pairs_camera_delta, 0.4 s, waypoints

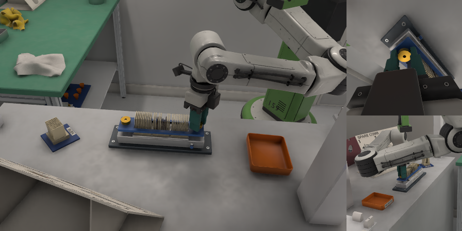R 70 20 792, -4 76 65, -57 52 -64, 27. Base. Camera 608, 4 -76 -65

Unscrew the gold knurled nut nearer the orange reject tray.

position x=+0 y=+0 z=+0 rotation rx=+0.1 ry=-0.9 rz=-0.8 grip=+15
